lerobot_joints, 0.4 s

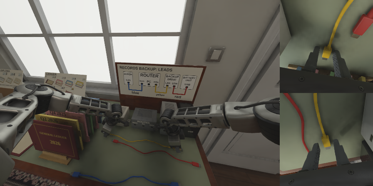R joints 93 0 -127 75 -85 74 -23, 461 -64 27, 4 -36 -93, 99 11 0, 31. L joints 86 51 -117 97 -111 81 -30, 418 348 15, -4 40 -91, -99 -10 0, 31. Torso joints 383. Base. Camera 125 30 521, 82 29 -50, 33 -94 0
{"right_j1.pos": 93.2, "right_j2.pos": 0.2, "right_j3.pos": -127.1, "right_j4.pos": 74.9, "right_j5.pos": -85.0, "right_j6.pos": 74.5, "right_j7.pos": -23.4, "right_grip.pos": 28, "left_j1.pos": 85.6, "left_j2.pos": 50.5, "left_j3.pos": -117.2, "left_j4.pos": 97.5, "left_j5.pos": -110.9, "left_j6.pos": 80.6, "left_j7.pos": -29.9, "left_grip.pos": 28, "t1.pos": 382.7, "forward.pos": 0.0, "left.pos": 0.0, "turn_left.pos": 0.0}

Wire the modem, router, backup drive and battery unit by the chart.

{"right_j1.pos": 91.8, "right_j2.pos": -0.3, "right_j3.pos": -127.7, "right_j4.pos": 73.6, "right_j5.pos": -85.7, "right_j6.pos": 73.7, "right_j7.pos": -23.4, "right_grip.pos": 28, "left_j1.pos": 85.6, "left_j2.pos": 50.8, "left_j3.pos": -117.2, "left_j4.pos": 97.8, "left_j5.pos": -111.0, "left_j6.pos": 80.5, "left_j7.pos": -29.8, "left_grip.pos": 28, "t1.pos": 382.9, "forward.pos": 0.0, "left.pos": 0.0, "turn_left.pos": 0.0}
